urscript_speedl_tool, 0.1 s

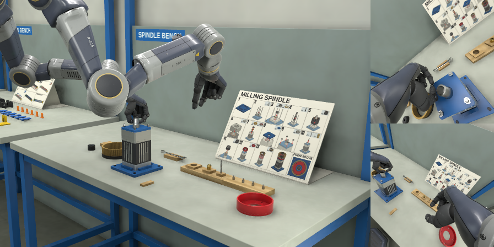R 42 230 1283, -29 94 17, 49 -1 87, 12, tips 15 28 125, 15 66 125, 6 44 74, -10 40 66, -21 39 60. L -176 372 1608, 1 100 1, -69 1 -73, 0, tips 17 -35 105, 20 -56 108, 6 -43 70, -10 -40 62, -21 -40 57. Base. Camera 1382, 0 22 98, 100 -1 0

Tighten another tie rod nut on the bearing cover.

speedl(in_tool([0.000, 0.000, 0.000, 0.00, 0.00, 0.00]), a=5) # right
rq_move(226) # right
set_thumb([0.000, 0.000, 0.000]) # right
set_index([0.000, 0.000, 0.000]) # right
set_middle([0.000, 0.000, 0.000]) # right
set_ring([0.000, 0.000, 0.000]) # right
set_little([0.000, 0.000, 0.000]) # right
speedl(in_tool([0.004, -0.006, -0.001, 0.03, 0.05, 1.83]), a=5) # left
rq_move(255) # left
set_thumb([0.000, 0.000, 0.000]) # left
set_index([0.000, 0.000, 0.000]) # left
set_middle([0.000, 0.000, -0.016]) # left
set_ring([0.001, 0.000, -0.014]) # left
set_little([0.000, 0.000, 0.000]) # left
set_base([0.000, 0.000, 0.00])
